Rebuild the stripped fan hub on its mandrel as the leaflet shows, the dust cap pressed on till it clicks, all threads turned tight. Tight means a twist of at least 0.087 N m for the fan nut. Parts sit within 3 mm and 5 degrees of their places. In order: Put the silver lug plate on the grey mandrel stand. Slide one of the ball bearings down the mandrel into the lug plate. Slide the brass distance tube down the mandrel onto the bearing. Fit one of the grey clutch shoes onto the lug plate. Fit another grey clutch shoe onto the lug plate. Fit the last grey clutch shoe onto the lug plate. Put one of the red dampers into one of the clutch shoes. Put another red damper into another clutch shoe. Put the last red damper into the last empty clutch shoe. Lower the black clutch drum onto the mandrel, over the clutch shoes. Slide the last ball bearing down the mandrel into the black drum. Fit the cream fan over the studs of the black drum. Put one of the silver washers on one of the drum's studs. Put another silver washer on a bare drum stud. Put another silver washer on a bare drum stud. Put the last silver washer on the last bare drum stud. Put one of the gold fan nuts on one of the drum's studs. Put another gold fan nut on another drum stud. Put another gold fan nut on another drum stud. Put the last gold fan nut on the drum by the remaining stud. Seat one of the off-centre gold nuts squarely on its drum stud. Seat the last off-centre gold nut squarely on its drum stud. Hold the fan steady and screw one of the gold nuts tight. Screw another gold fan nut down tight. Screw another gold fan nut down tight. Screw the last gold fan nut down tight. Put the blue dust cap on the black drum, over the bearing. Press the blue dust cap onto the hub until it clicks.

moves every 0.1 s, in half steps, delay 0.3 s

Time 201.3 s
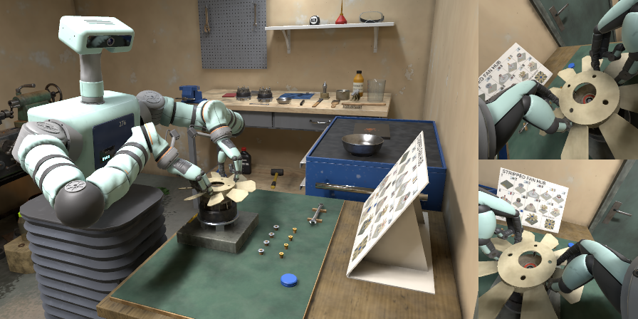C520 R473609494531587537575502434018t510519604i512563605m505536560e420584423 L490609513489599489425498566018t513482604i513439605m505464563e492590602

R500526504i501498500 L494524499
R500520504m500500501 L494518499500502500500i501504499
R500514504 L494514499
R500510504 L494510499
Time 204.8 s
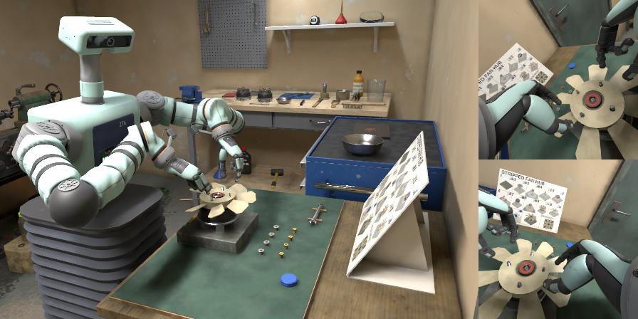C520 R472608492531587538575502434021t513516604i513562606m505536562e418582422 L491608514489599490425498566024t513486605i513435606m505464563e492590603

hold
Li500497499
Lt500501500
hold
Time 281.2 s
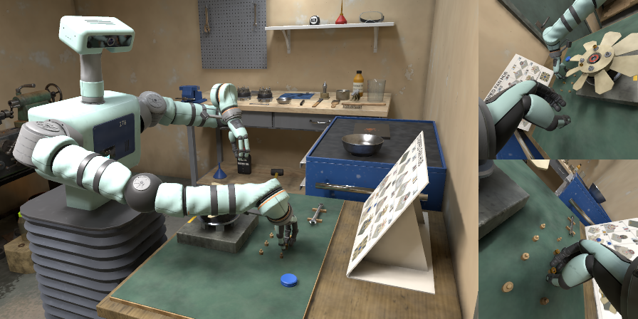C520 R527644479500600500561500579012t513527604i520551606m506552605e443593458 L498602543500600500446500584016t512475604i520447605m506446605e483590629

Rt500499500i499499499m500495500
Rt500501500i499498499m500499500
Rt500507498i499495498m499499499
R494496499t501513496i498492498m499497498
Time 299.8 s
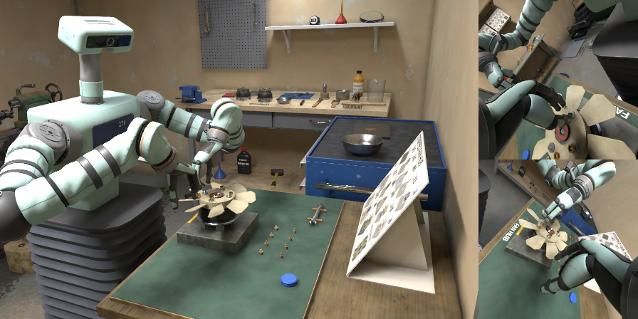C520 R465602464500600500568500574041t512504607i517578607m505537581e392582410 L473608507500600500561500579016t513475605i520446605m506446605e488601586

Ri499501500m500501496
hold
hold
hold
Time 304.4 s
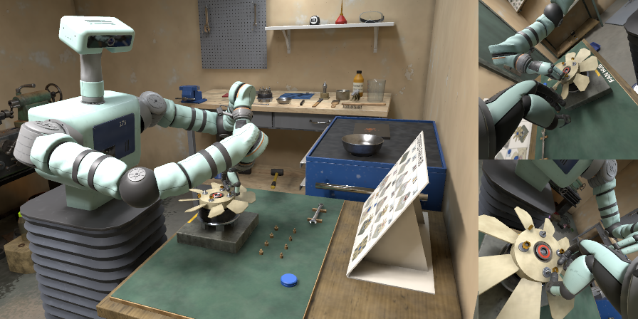C520 R491618505500600501454499589009t514524590i515555591m505537562e442587452 L498602542500600500504500600016t513475605i520446605m506446605e483596624

hold
Rt500499501
hold
Ri500501500
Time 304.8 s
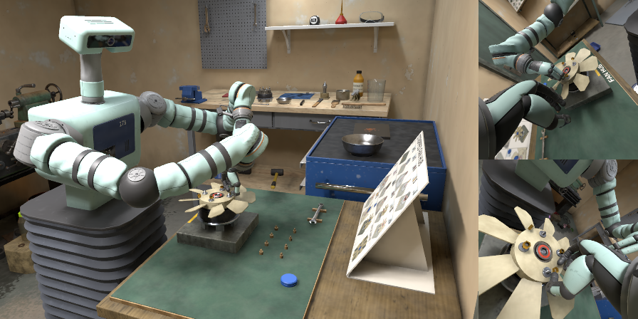C520 R491618505500600501454499589009t514524590i515555592m505537562e442588452 L498602542500600500504500600016t513475605i520446605m506446605e483596624

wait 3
Rt500504501i500495500
hold
Rt500499500i501495500
Ri501495500
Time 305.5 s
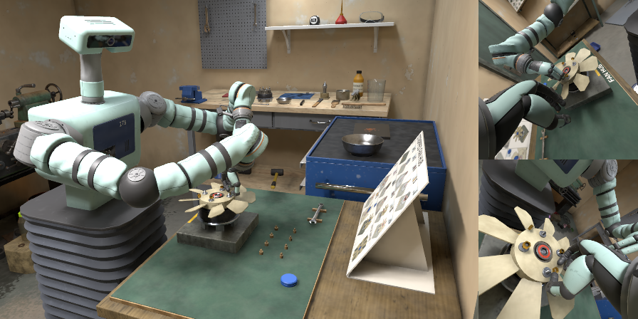C520 R491618505500600501454499589009t514524590i515555592m505537562e442588452 L498602542500600500504500600016t513475605i520446605m506446605e483596624

R497498501i501495500
Ri500495500
Ri500495500
Rt500501500i500499499
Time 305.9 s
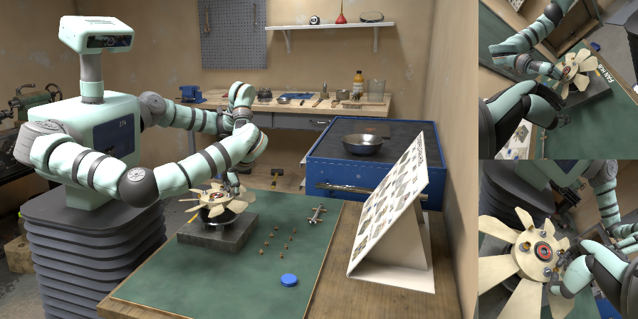C520 R491618505500600500454499589006t514525590i515550592m505537562e442588452 L498602542500600500504500600016t513475605i520446605m506446605e483596624

Rt501504499i501497498m500500498
Rt501505499i501497498m500500497
hold
Rt500503499m500500497
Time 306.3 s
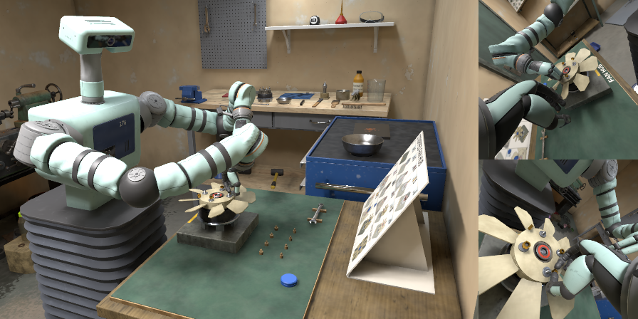C520 R491618505500600501454499589004t514524590i516544592m505537562e442588452 L498602542500600500504500600016t513475605i520446605m506446605e483596624

R497500498m500500497
Ri500496498
Rm500500497
hold
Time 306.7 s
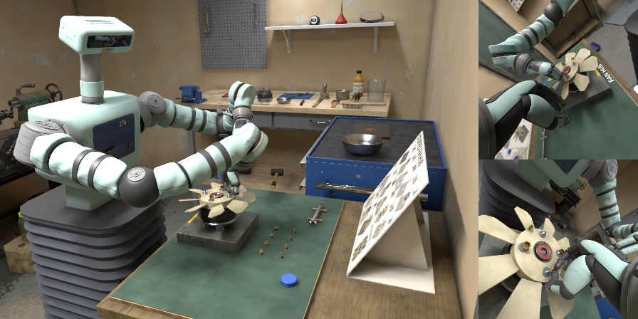C520 R491617505500600501454499589002t515526590i516545592m505537559e442587452 L498602542500600500504500600016t513475605i520446605m506446605e483596624

hold
hold
hold
hold
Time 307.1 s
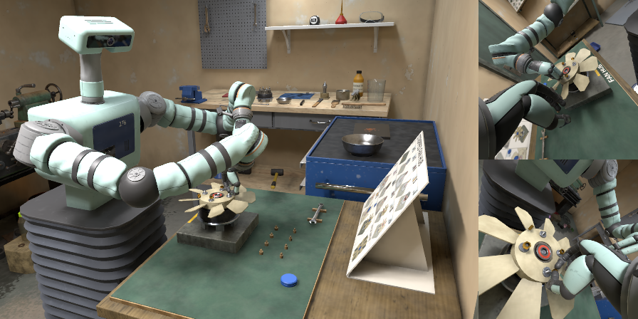C520 R491617505500600501454499589002t515526590i516545592m505537555e442588452 L498602542500600500504500600016t513475605i520446605m506446605e483596624

R498498499
hold
hold
R496498500
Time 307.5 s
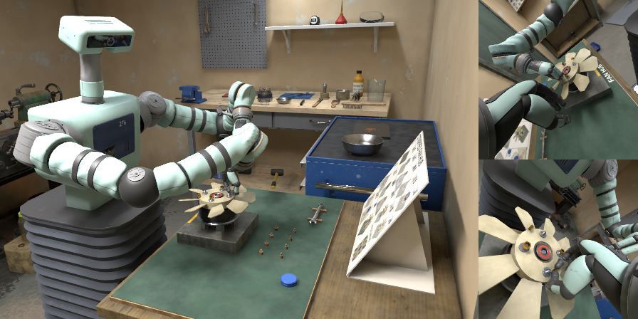C520 R491617505500600501454499589002t515526590i516545592m505537555e442588452 L498602542500600500504500600016t513475605i520446605m506446605e483596624

Rt500502499i501497498m500501499
R496494500t500501499
R497486498m500500501
R496476495500504500500
R494472491500506500500t500501500i500498499
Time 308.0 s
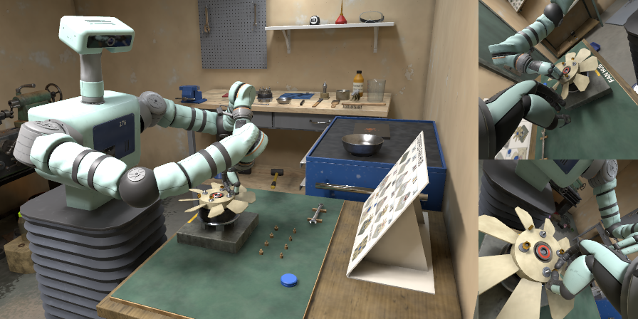C520 R491617505500600500454499589002t515526590i516545592m505537555e442587452 L498602542500600500504500600016t513475605i520446605m506446605e483596624

R489480484498510499500m500500501
R486492480498514499500m500500501
R491500485t500502499i501496498
R495502492m500500501
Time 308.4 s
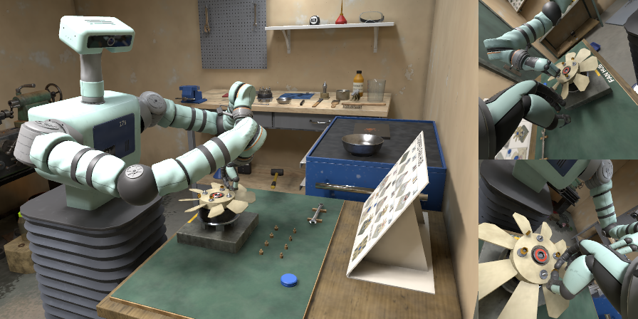C520 R491613503500600500457500590002t515526590i516545592m505537556e442585450 L498602542500600500504500600016t513475605i520446605m506446605e483596624

Ri500497499
Rm500500501
hold
hold
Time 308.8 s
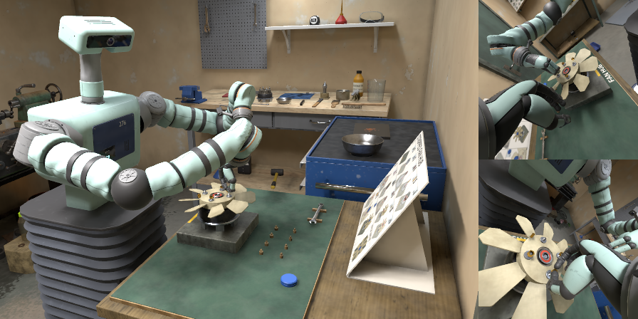C520 R489613501500600500462500592002t515526591i517544591m505537557e440586447 L498602542500600500504500600016t513475605i520446605m506446605e483596624

R497498501
R498500499
R498502499
R497504501
R497504501
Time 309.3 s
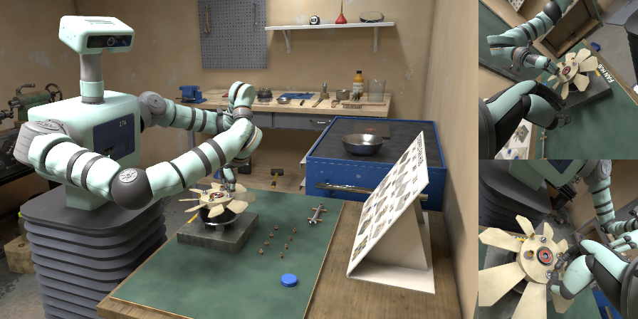C520 R490614501500600500461500592002t515526591i516544592m505537557e440586447 L498602542500600500504500600016t513475605i520446605m506446605e483596624

R498504499
hold
hold
hold
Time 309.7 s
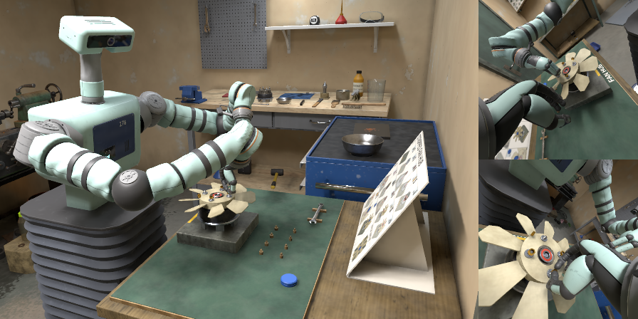C520 R490615501500600499462501592002t515526591i516544592m505537558e439587447 L498602542500600500504500600016t513475605i520446605m506446605e483596624

Rt500501499i501498499
Rt499500500i500499500
Rt500499500i500501500
Rt500498500i499502500
R496498500503502499500t500497500i499503500
R496498500t500497500i499504500
R497498498500500500500t500495500i499509500m500500502
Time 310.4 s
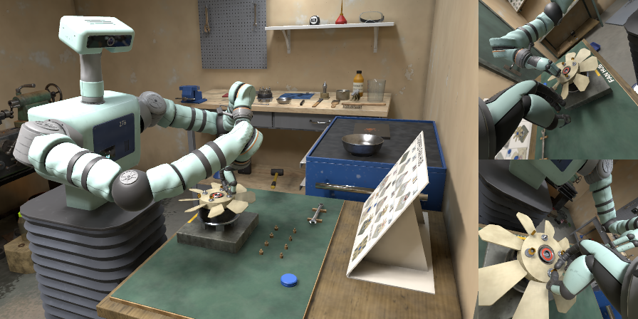C520 R490615501500600499461501592003t515526591i516545592m505537558e440587447 L498602542500600500504500600016t513475605i520446605m506446605e483596624

Rt500498500m500499503
Rt500501500m500499503
Rm500500503
R496486500t500502500
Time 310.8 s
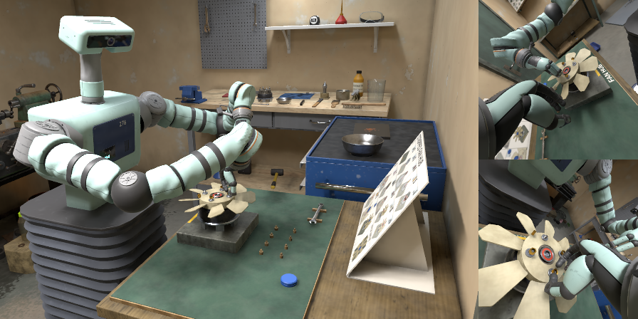C520 R490615501500600500462500593010t515521590i515551592m505537559e439588447 L498602542500600500504500600016t513475605i520446605m506446605e483596624

R496468500500502500500
R491460499500512500500
R485466498500526500500
R480478497500534500500
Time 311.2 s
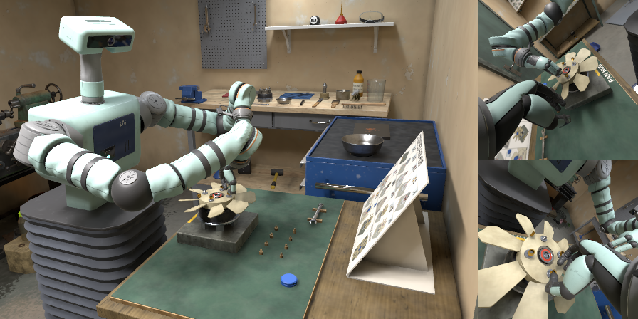C520 R490614501500600500462500593010t514523591i514555592m505536562e439587447 L498602542500600500504500600016t513475605i520446605m506446605e483596624

R479486499500536500500
R479492499501536498500
R479494499503536499500
R479494499502536501500
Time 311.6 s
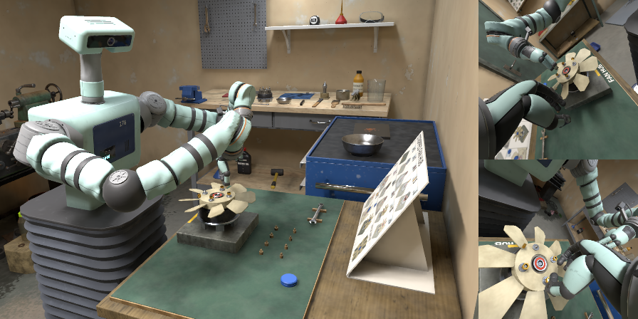C520 R487608501500600499482501598010t515523591i514555592m505537562e437585441 L498602542500600500504500600016t513475605i520446605m506446605e483596624

R479496499500538500500
R479496499500538500500
R479496499502536501500
R479494499502536501500e480506483
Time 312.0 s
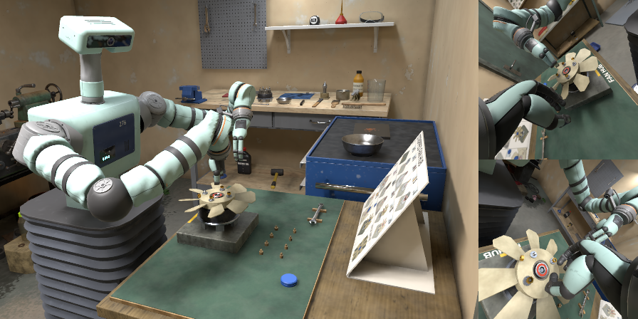C520 R483607501500600500510500599010t515523591i514555592m505537562e431586434 L498602542500600500504500600016t513475605i520446605m506446605e483596624

R479494499500536500500
R481496500500536500500
R481496500501536498500
R479496499501536498500
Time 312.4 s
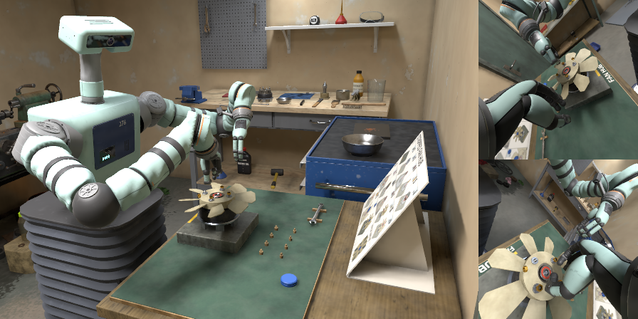C520 R479606501500600500539500592010t515523591i514555592m505537562e426587429 L498602542500600500504500600016t513475605i520446605m506446605e483596624

R479496499500536500500
R479498499500538500500
R478502501500538500500
R483510501502532501500
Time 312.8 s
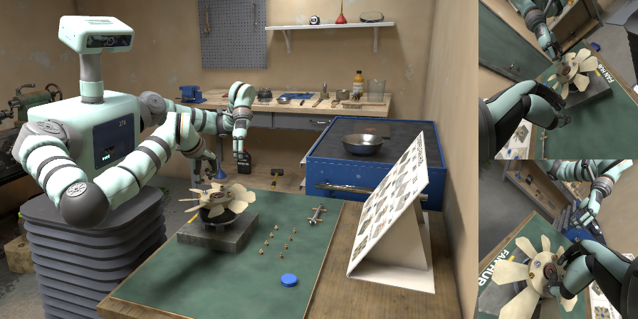C520 R475606501501600500563500578010t515523591i514555592m505537562e422585425 L498602542500600500504500600016t513475605i520446605m506446605e483596624

R487522502502524501500
R491522499500514500500
R494512499500506500500
R496504500
